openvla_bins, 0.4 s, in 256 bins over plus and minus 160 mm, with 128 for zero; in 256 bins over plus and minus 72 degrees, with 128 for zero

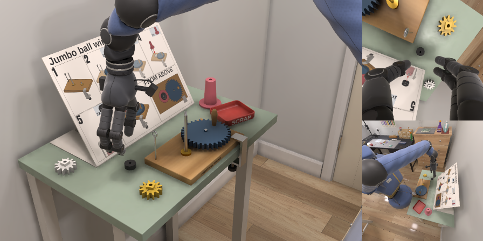R -143 41 1019, -5 86 51, -29 48 -83, 57, tips 0 -41 176, 15 39 178, -15 39 178. Base. Camera 651, -1 -86 -51

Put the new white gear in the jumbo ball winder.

88 121 101 121 167 174 96 128 128 128 128 128 128 128 128 128 128 128 128
